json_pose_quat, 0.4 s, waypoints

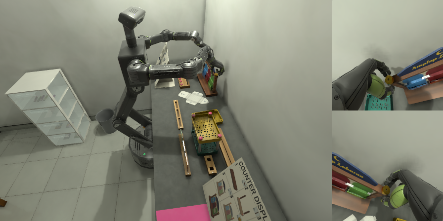R 616 -31 206, -1 -1 -100, 100 -7 -1, 33, tips 15 23 125, 24 71 126, 7 71 125, -10 40 66, -22 39 60. L 608 268 208, 0 0 -100, -98 -18 0, 33, tips 15 -23 124, 24 -71 125, 6 -71 125, -10 -41 66, -21 -39 60. Base. Camera 188 -1118 925, 1 72 -69, 99 -9 -8
{"right": {"position": [0.616, -0.031, 0.206], "rotation": [0.000, -0.733, -0.681, 0.008], "gripper": 0.033, "thumb": [0.015, 0.023, 0.125], "index": [0.024, 0.071, 0.126], "middle": [0.007, 0.071, 0.125], "ring": [-0.010, 0.040, 0.066], "little": [-0.022, 0.039, 0.060]}, "left": {"position": [0.608, 0.268, 0.208], "rotation": [0.001, 0.770, -0.639, 0.002], "gripper": 0.033, "thumb": [0.015, -0.023, 0.124], "index": [0.024, -0.071, 0.125], "middle": [0.006, -0.071, 0.125], "ring": [-0.010, -0.041, 0.066], "little": [-0.021, -0.039, 0.060]}, "base": [0.000, 0.000, 0.000]}

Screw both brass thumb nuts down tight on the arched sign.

{"right": {"position": [0.618, -0.033, 0.206], "rotation": [0.004, -0.494, -0.869, 0.005], "ring": [-0.010, 0.040, 0.065], "little": [-0.021, 0.039, 0.060]}, "left": {"position": [0.609, 0.267, 0.209], "rotation": [0.003, 0.928, -0.373, 0.004], "index": [0.024, -0.070, 0.125], "middle": [0.006, -0.070, 0.125], "ring": [-0.010, -0.041, 0.065]}}
